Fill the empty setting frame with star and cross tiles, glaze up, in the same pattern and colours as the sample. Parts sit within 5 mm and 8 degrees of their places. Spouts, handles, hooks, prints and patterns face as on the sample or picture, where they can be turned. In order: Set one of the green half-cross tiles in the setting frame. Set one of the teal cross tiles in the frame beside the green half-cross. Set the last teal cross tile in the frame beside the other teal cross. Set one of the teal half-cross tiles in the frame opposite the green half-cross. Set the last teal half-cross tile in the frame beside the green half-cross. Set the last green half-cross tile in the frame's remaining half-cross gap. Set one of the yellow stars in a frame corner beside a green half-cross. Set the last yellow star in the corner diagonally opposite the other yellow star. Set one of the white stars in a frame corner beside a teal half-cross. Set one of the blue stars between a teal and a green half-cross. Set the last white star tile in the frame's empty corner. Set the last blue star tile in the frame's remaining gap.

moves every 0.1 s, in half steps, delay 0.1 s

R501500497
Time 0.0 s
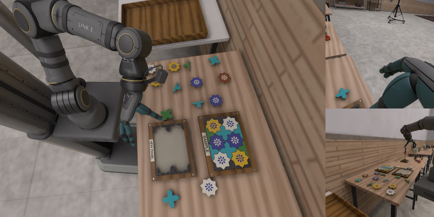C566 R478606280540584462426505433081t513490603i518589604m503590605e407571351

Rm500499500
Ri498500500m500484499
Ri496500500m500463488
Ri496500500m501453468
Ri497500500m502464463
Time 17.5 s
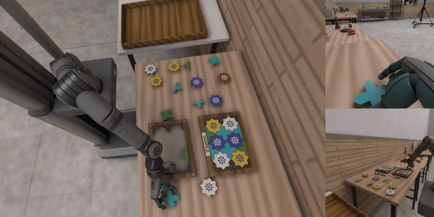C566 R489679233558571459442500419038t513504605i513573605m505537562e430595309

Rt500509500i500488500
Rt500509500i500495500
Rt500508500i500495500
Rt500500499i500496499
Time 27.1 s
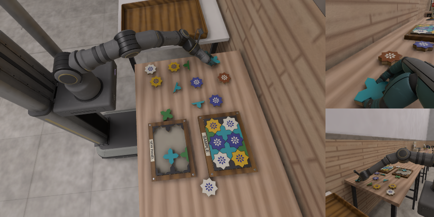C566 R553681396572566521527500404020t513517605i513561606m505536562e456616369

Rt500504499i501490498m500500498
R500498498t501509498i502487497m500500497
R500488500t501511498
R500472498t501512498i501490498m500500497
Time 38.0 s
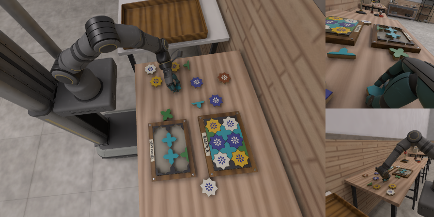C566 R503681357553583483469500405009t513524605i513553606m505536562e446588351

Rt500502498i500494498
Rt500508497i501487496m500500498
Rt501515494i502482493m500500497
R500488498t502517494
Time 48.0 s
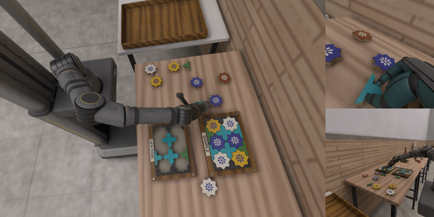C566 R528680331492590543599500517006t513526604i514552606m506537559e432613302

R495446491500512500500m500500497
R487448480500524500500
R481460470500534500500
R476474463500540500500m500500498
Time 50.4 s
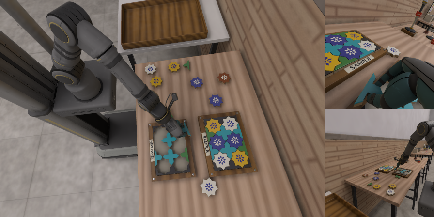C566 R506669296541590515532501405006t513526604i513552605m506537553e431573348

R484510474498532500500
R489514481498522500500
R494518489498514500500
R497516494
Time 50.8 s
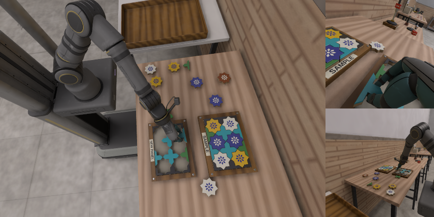C566 R503670291544590505512500401006t513526604i513552605m506537553e437578358

hold
hold
hold
hold
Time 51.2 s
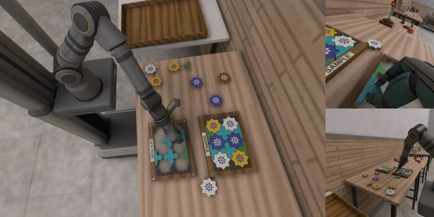C566 R503672291544590504509500400006t513526604i513552605m506537553e439580360

R500502498500502500500
R502506498
R502514498
R502520500
R500522500
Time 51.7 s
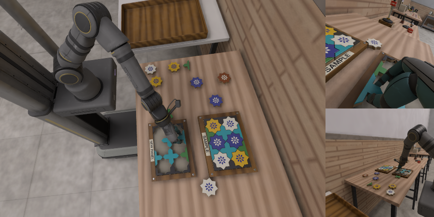C566 R503674290544590503508500400006t513526604i513552605m506537553e440581360

R500520500
hold
hold
R500502500
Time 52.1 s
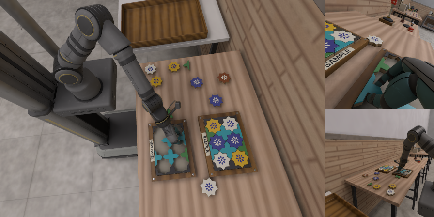C566 R503677290544590503508500400006t513526604i513552605m506537553e441582358

hold
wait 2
R502502498502500500500t501514496i502487496
R502502498504500497500t500505499i501495499
Rt500499500i500501500
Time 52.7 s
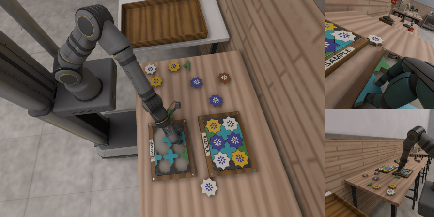C566 R503677290544590504508500400007t513526605i513552606m506537553e441582358

Rt500499500i500501500
Rt500498500i500501500
R500498500t500498500i500502500
R500484500t501495500i500506500m500500501
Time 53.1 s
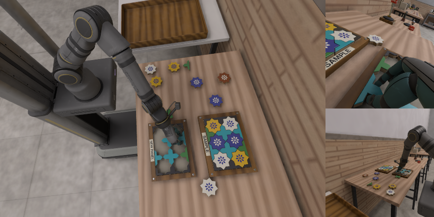C566 R503677290545589504508501400010t512523605i513554606m506537553e441582356

R501470504500498500500t501492500i500508500m500498503
R503456518500492498500t500494500m500500505
R506456538501482496500m500500505
R509466561503472491500m499500505
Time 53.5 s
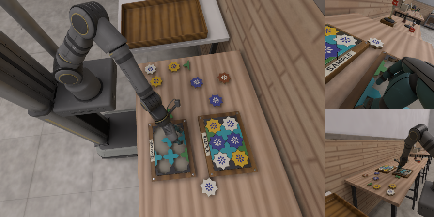C566 R503672292545589506511501401020t513517605i513562606m506536557e439579357

R512478577502464490500m499500504
R515488589502458488500m500500503
R516492595502454488500
R519496598504454487500
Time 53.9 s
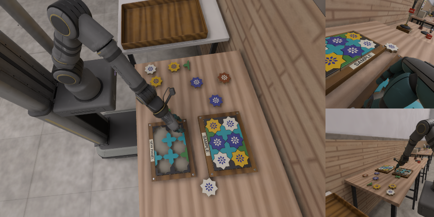C566 R505669305548586516531501405021t513516605i513563606m505536561e430572352

R519496598506454489500
R519498598508454489500
R517498599508454489500
R517500599508454489500
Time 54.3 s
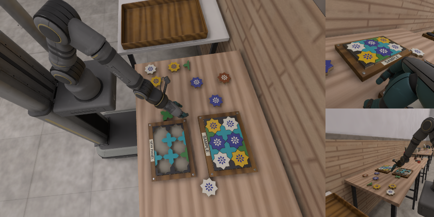C566 R508669322547582531555500416021t513516605i513563606m506536562e425570345

R517502599509454491500
R519502596511454492500
R519502596511454492500
R519502596511454492500
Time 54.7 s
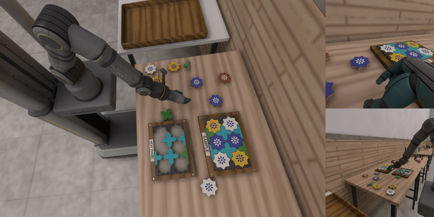C566 R511669339541578547575500434021t513516605i513563606m506536562e425570340

R519502596511454492500
R521500596511456494500
R521500596511456494500e526528472
R521500596511456494500e530534469
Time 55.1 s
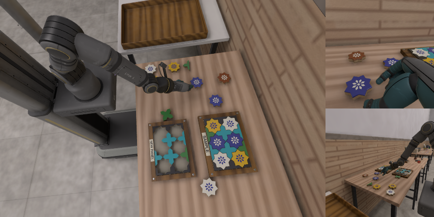C566 R514669356530573561590501456021t513516605i513563606m506536562e427574334

R521502596514454496500e533542467
R521504596514454496500e537550464
R520510592512456498500e542556467
R517522582510462498500
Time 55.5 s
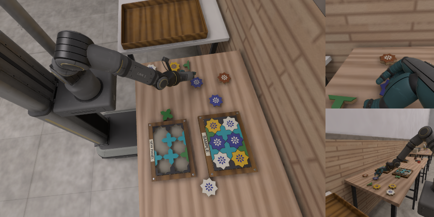C566 R517669373514568572598501481021t513516605i513563606m506536562e433580329

R515532571508468499500
R509540549506476499500
R506538529504486499500
R502528514
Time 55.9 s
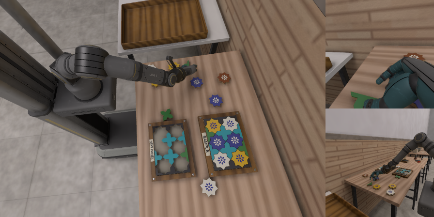C566 R519674385500565576600501499021t513516605i513563606m506536562e440590326

R501514504
hold
hold
hold
hold
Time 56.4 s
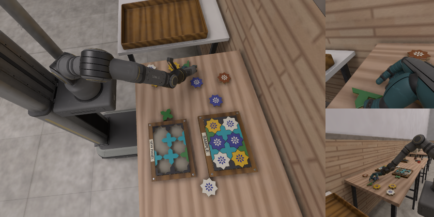C566 R519677386500564577600500500021t512516605i513563606m506536562e443593326

hold
hold
R500498498
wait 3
R500516502t500504500i500495500
R501528506t500506500i500493500
R501528506t500506500i500492500
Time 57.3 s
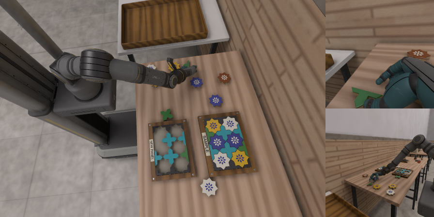C566 R519678386500564577600500500018t513518605i513561606m506536562e443593326

R500516502t500506500i500492500
Rt500505500i500492500
Rt500505500i501492500
Rt500505499i501492499
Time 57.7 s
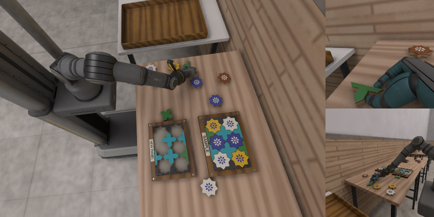C566 R519681386500564577600500500007t513525605i513551606m506536562e444596326

Rt500505500i501492499
Rt500505500
Rt500504499i501495498
Rt501511496i502488495m500500498
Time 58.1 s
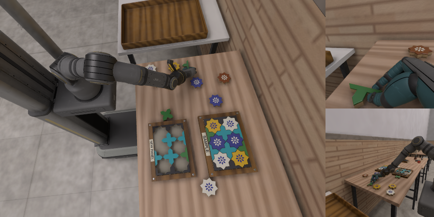C566 R519681386500564577600500500001t513528605i513546606m506536562e444596326

Rt502517493i503483492m500500497
Rt502518493i503483492
Rt502518493i503482492m500500497
Rm500500497
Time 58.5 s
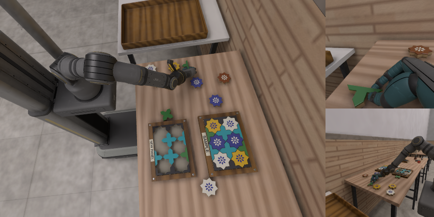C566 R519681386500564577600500500000t513529604i515545606m506536559e444596326

R500498500
R500488500m500500497
R500474500
R497454494500504500500
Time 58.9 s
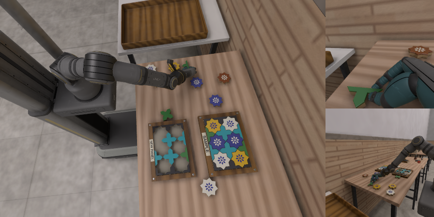C566 R519680386500564577600500500000t512529604i515545606m506536556e444596326

R492444487500512500500t504516494m500501498
R484446476500522500500
R476460465500532500500
R473476458500540500500
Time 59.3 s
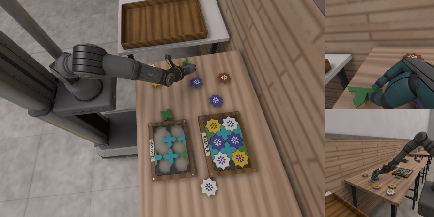C566 R518671384506564576600500492000t512529604i515545606m506537553e440588327

R470486452500546500500
R470492450500548500500
R472496448500550500500
R472498448500548500500
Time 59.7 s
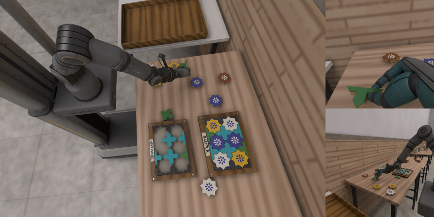C566 R513669376525564572594500467000t513529604i515545606m506537553e433579333

R472498450500548500500
R472500450500548500500
R472500452500548500500
R472500452500548500500
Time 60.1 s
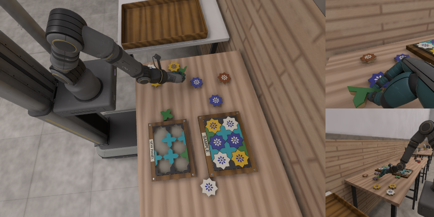C566 R509669367545564563582500442000t513529604i515545606m506537553e429573340

R472500452500548500500
R472500452500550500500
R473500454500550502500
R473500454500548502500
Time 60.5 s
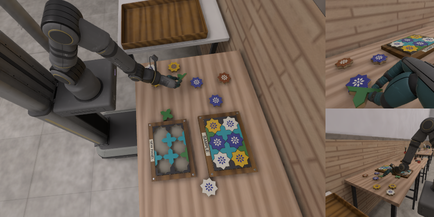C566 R505669359560564548562500422000t513529604i515545606m506537553e427571345

R473500454500548502500
R473500454500548500500
R473500454500548500500
R475500453500548500500t505517494
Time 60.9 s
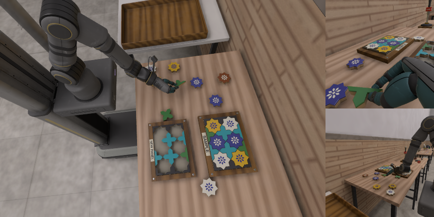C566 R500669350571564530538501408000t513529604i515545606m506537553e425570348

R475500453498548500500
R477500455498548500500
R475500455500548500500
R477500455500548500500
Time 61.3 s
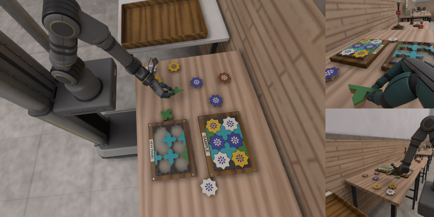C566 R496669342576564509511500401000t514529604i515545606m506537553e426570350

R477500453500548500500
R477500453500548500500
R477500455500548500500
R477500455500548500500
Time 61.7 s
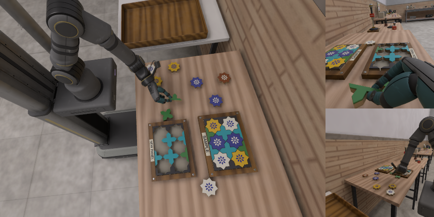C566 R492669333576564487483500401000t515529604i515545606m506537553e428571351

R479500455500548502500
R479500453500548502500
R479500453500548500500
R479500455500548500500
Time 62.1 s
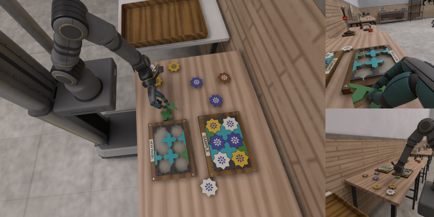C566 R488669325569564467457500410000t515529604i515545606m506537553e430572350

R479500455500548500500
R479500453500548500500t502517494
R479500453500548500500e521518479
R481500452500548500500
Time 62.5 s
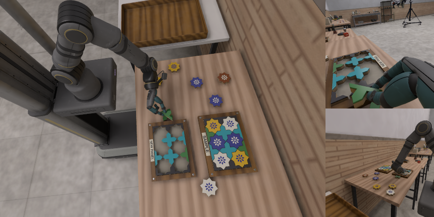C566 R484669317557564449433501426000t515529604i515545606m506537553e433575349

R481500452500548500500
R481500452500546500500
R480500450500546500500
R482500450500546502500
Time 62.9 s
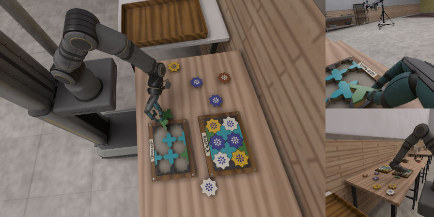C566 R480669308541564435415501447000t514529604i515545606m506537553e436578345

R482500450500548500500
R483504452500546500500
R483504454500544500500
R485506458500538500500
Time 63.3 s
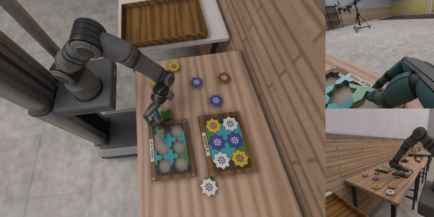C566 R476669300522564427404501472000t514529604i515545606m506537553e439581341

R487510466500532500500
R492516477500522500500
R494518487498514500500
R497516492
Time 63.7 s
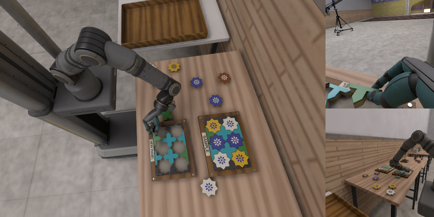C566 R474671294508564424401500489000t514529604i515545606m506537553e442586337

R499508496500502500500t501517493
hold
hold
hold
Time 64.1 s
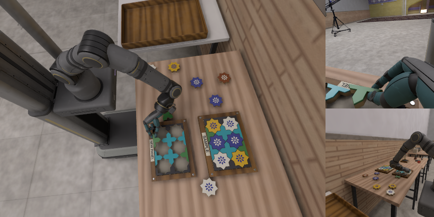C566 R473673294507564424400500491000t514529604i514545606m506537553e443588337

R500502502500508502500
R502506502498514502500
R502510502
R502514500
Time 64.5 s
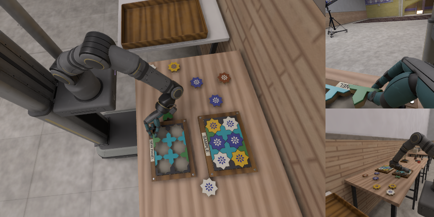C566 R473673294503564423400499496000t514529604i514545606m506537553e444589336

R500514500
R500514500
hold
R500504500
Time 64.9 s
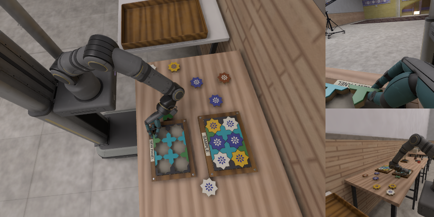C566 R473676294502564423400499497000t514529604i514545606m506537553e446591336

hold
hold
R500502500500502502500t501509497i501490496
R500504498500504502500t500499500i500499500
Ri500501500
